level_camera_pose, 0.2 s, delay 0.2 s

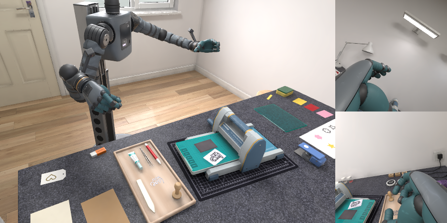R -135 389 605, 82 57 8, 25 -24 -94, 18, tips 16 24 106, 17 70 106, 6 44 72, -10 40 64, -21 39 58. L 221 336 1132, -25 -2 -97, -88 42 22, 96, tips 15 12 123, 21 -106 124, 4 -106 125, -13 -107 122, -28 -104 102. Camera 636, 3 56 83, 100 -5 0
R466597401582557508525476406018t500500500i500500500m500500500r500500500l500500500 L555584533475498403412542522096t500500500i500500500m500500500r500500500l500500500

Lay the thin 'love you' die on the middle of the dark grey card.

R472604397568573492526465410027t500494501i499506501m500500503r500500502l500500502
